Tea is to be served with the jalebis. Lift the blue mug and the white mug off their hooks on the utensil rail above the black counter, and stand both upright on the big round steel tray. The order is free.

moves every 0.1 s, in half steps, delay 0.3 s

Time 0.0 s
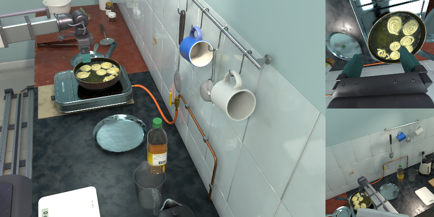C540 R408700589500600500472500596094e386651578

hold
R500494500
R500482500e500482500
R500464500e500466500
R500450500e500456500
R500440500e500452500
R500440500e500452500
R500440500e500454500
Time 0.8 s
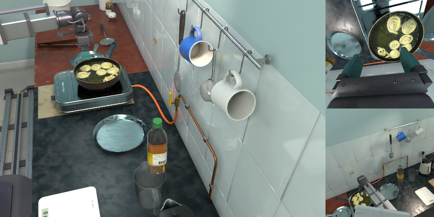C540 R408695589500600500472500596094e386648578

R500448500e500454500
R500462500e500462500
hold
hold
hold
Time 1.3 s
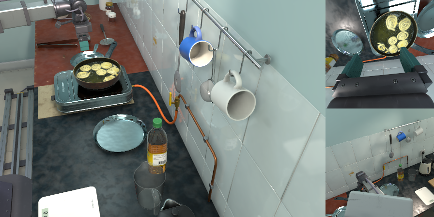C540 R408683589500600500472500596094e386635578

R500502500 B500499500
B500495500
B500489500
B500483500
B500477500
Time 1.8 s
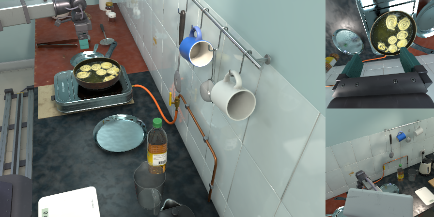C540 R408682588500600500472500596094e386633577

B500471500
B500465500
B500460500
B500455500
B500450500
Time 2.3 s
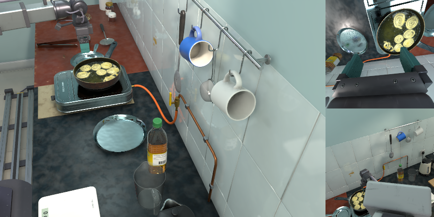C540 R411682579500600500472500596094e388633568

B500445500
B500441500
B500438500
B500435500
B500431500
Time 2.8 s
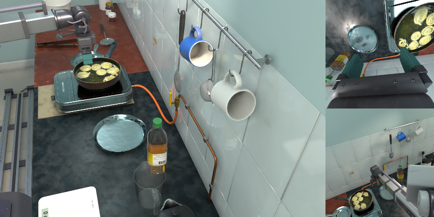C540 R418682556500600500472500596094e395633545

B499429500
B499426500
B500425500
B500424500
B500424500
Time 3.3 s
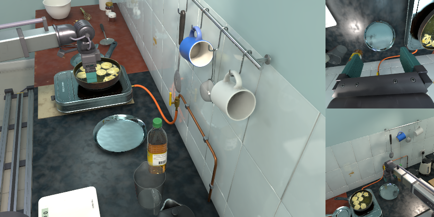C540 R428682518500600500472500596094e405633511

B500424500
B500424500
B500425500
B500427500
B500429500
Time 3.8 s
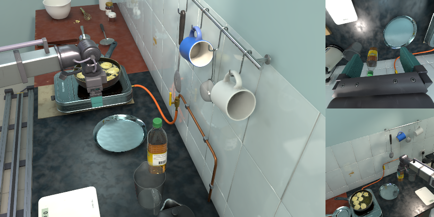C540 R439682480500600500472500596094e416633473

B500431500
B500434500
B500438500
B500442500
B500446500
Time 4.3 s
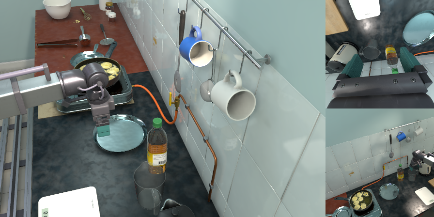C540 R450682443500600500472500596094e427633436

B500450500
B500455500
B500460500
B499465500
B499471500
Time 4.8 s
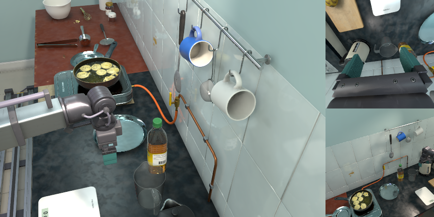C540 R459682415500600500472500596094e435633407

B500476500
B501483500
B500489500
B500495500
hold
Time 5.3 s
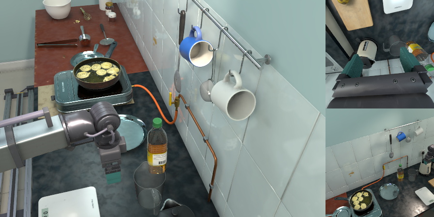C540 R463682400500600500472500596094e440633390

hold
hold
hold
hold
hold
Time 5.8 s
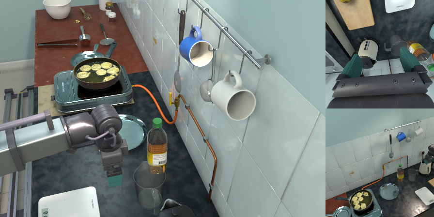C540 R464682398500600500472500596094e441633387

hold
hold
R502500501
R511500497499498496500
R532500491498496485500
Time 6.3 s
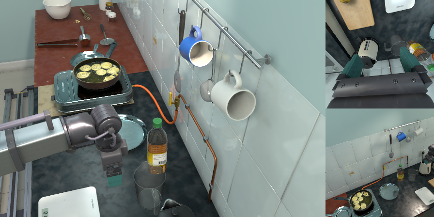C540 R463682398500600500472500596094e441633387

R557496483498492472500
R583492474495488461500
R606482464492484450500
R625468457487478438500
R637450450479470429500
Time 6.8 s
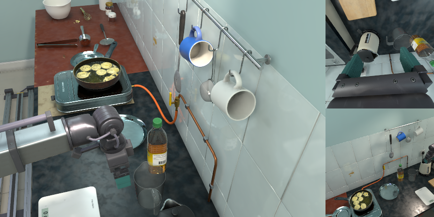C540 R472681396513599499468505595094e442633386

R644428448470464423500
R644408450464458417500
R631390457456454416500
R614378466448452414500
R590372483443450417500
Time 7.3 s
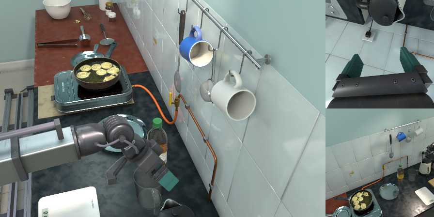C540 R501672385560580494459537584094e449633379

R566376496439448422500
R543386508436448427500
R522404519437450432500
R505424524441454439500
R495444524445456446500
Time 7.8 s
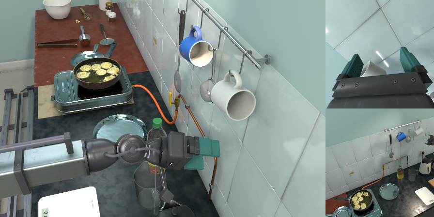C540 R528643378597521508478590538094e457633368

R488462521453462455500
R484476520461468464500
R482488518470474473500
R488494511480482482500
R494498505490490491500
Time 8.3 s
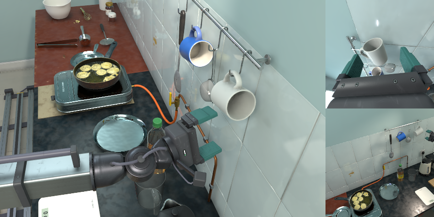C540 R529626385587485547524596485094e462633358

hold
hold
R514494510503500497496
R532488520506500493500
R550482529507500492500
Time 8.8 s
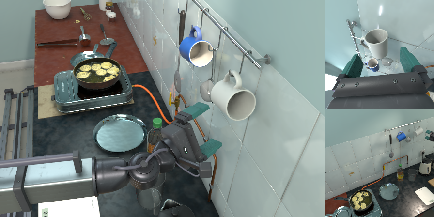C540 R527625387579483559536590477094e464633354

R555480533507500490500
R549480531507500490500
R538484526507500492500
R529486521506500493500
R526486518506500495500
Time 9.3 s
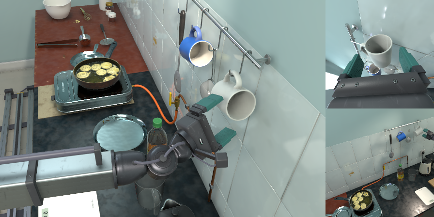C540 R537621393578475558542589481090e473633359

R524488517504500495500
R520490516503500497497
R512494510502500499497
R503496503501500498497
R500500500501500498497
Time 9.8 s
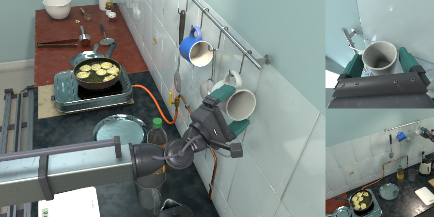C540 R545618398576468557547587485090e483633365

R500500500500500500500
R500502500500500500460
R500500500500500500460
R500500500500500500460
R500500500500500500490
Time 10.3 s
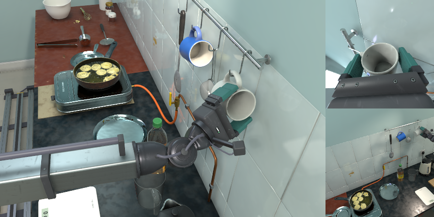C540 R546617399576468556548587486083e484633366

R500500500500500500490
R500500500500500500490
hold
hold
hold
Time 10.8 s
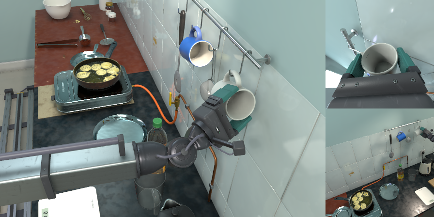C540 R546617399576467556548587486080e484633366

hold
hold
R502496501501498498500
R504490501501498496500
R504488501502498494500
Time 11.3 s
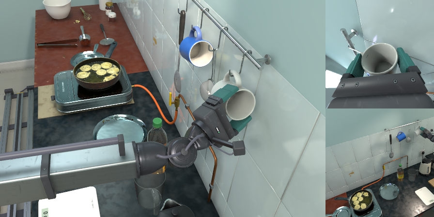C540 R546617399576467556548587486080e484633366

R501486502504498493500
R501488502504496493500
R504488501504496493500
R504488501504496493500
R502488501504498493500
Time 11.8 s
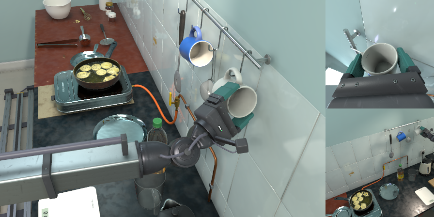C540 R546615400573464557552585488080e486633366

R502488501504498493500
R502488501504498493500
R498490499504498493500
R492490498504498495500
R481494494501498496500
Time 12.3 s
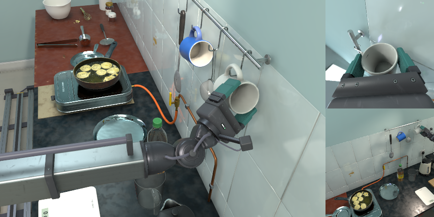C540 R547613400570459558556582491080e489633366

R471496492
R465498490502500499500
R464498489502500499500
R452498486
R436498484
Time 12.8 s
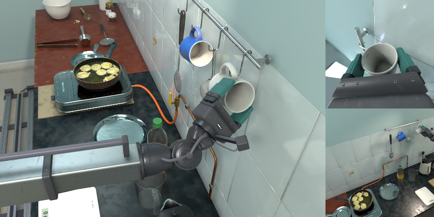C540 R543611399567455559560580493080e487633365

R420500487500502500500
R413502504498502501500
R425510545494502505500
R442518585491500510500
R455524612488500511500
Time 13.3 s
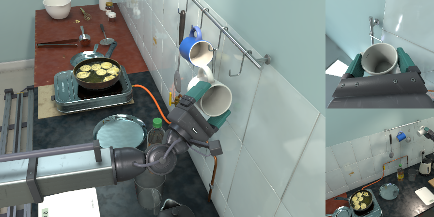C540 R530611396567455559560580493080e473633362

R458528617486500511500
R457530619485500510500
R457530619485500510500
R455528620483498510500
R455528620483498510500
